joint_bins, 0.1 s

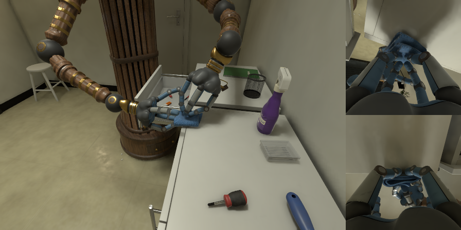R joints 77 46 -114 88 -13 18 7, 738 -176 800, 71 69 -15, -42 58 70, 132, tips 0 -20 179, 20 0 179, 0 132 166, -132 0 166. L joints 11 65 -82 61 91 -65 -103, 764 -152 843, -9 -52 -85, 80 47 -37, 14, tips 0 17 179, 17 0 179, 0 -16 178, -16 0 178. Torso joints 354. Camera 1188 -504 1223, -67 45 -59, 56 83 -1

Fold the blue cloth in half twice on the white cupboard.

128 128 128 128 128 128 128 172 128 128 128 128 128 128 128 128 128 128 128 128 126 128 130 126 131 125 124 19 128 128 128 128 128 128 128 128 128 128 128 128 128
